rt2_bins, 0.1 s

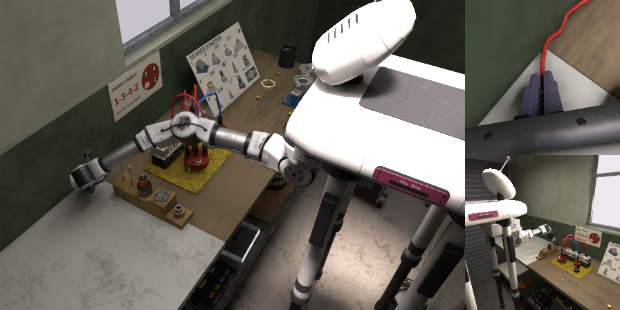R 958 162 37, 51 -43 -74, -65 -76 -1, 6. Base. Camera 30 824 1145, 34 -65 -68, -87 -49 4

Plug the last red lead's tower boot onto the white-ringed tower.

0 118 141 129 125 125 135 255 128 128 128
